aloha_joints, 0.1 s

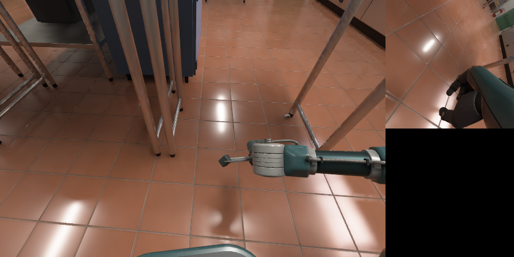R joints 83 69 -112 134 28 -81 84, 421 -254 230, -5 -24 -97, 98 -18 0, 14, tips 15 27 124, 16 67 125, 6 44 74, -10 40 66, -22 39 60. Torso joints 53. Base. Head -6 49. Camera 129 -10 772, 66 -6 -75, -10 -100 0
[1.454, 1.204, -1.951, 2.336, 0.497, -1.408, 1.463, 0.14, 0.015, 0.027, 0.124, 0.016, 0.067, 0.125, 0.006, 0.044, 0.074, -0.010, 0.040, 0.066, -0.022, 0.039, 0.060, 0.053, 0.000, 0.000, 0.000, -0.098, 0.849]

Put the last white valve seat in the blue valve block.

[1.472, 1.215, -1.943, 2.350, 0.517, -1.417, 1.450, 0.14, 0.015, 0.026, 0.124, 0.015, 0.067, 0.125, 0.006, 0.044, 0.074, -0.010, 0.040, 0.065, -0.021, 0.039, 0.059, 0.028, 0.000, 0.000, 0.000, -0.099, 0.849]
